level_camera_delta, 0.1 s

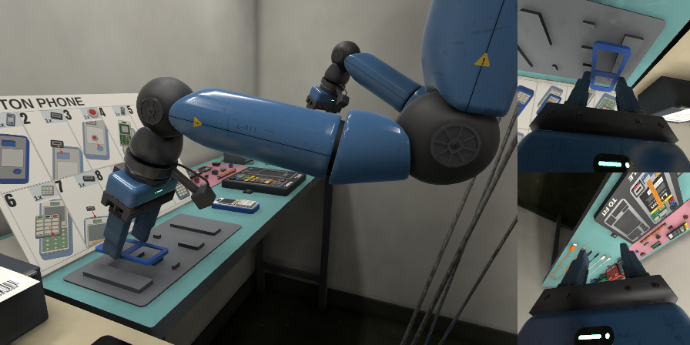R 162 123 991, -30 91 30, -89 -15 -44, 58. L -201 229 467, -38 91 17, -41 0 -91, 47. Base. Camera 284, 0 25 97, 100 -1 0

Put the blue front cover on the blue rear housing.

R500500500 L526491549500500500498 B500500500
